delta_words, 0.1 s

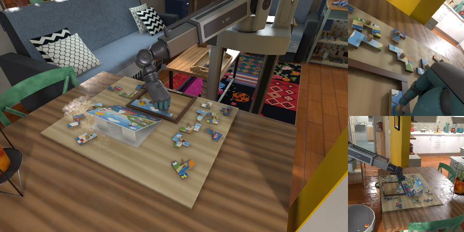R -45 549 727, 2 100 -1, 57 -2 -82, 0, tips 15 39 122, 19 62 122, 6 37 87, -9 31 78, -19 32 70. Base. Camera 596, 0 63 78, 100 0 0

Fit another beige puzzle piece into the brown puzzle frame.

R left 1 down 3t500507498i500497500m500500500r500500500l500500500
